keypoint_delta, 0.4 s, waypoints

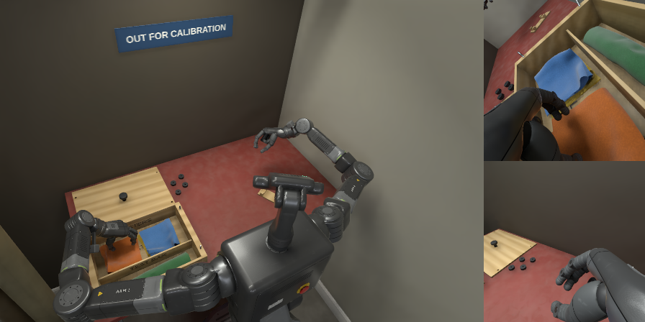R 163 934 1058, -51 76 -40, -70 -9 71, 22, tips 15 28 125, 24 66 125, 6 66 126, -10 41 66, -21 39 60. L -371 1124 648, 0 100 0, -87 0 -50, 58, tips 15 -10 124, 24 -83 125, 6 -83 125, -10 -40 66, -21 -39 60. Base. Camera 2026, 6 69 72, 100 -9 0

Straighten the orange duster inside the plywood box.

R500500500497500503503501497t500500499i500500500m500500499r500500499l501500499 L500512501504500500496501495t500500500i500500500m500500500r500500500l500500500 B500500500
